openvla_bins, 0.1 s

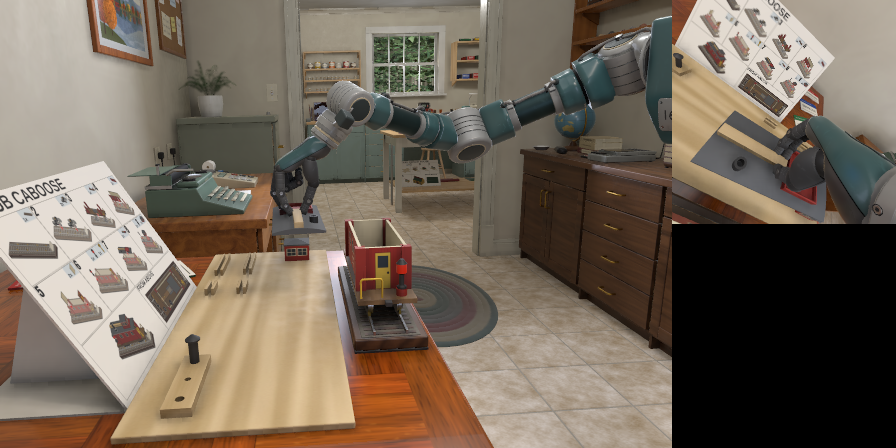R -77 -31 973, 0 97 23, -100 2 -7, 11, tips 15 33 124, 24 58 125, 7 60 125, -10 42 56, -22 42 51. Base. Camera 358, -3 -97 -23

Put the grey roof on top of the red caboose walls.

141 124 118 129 129 128 0 128 128 128 128 128 128 128 128 128 128 128 128 128 128 128 128 128 128
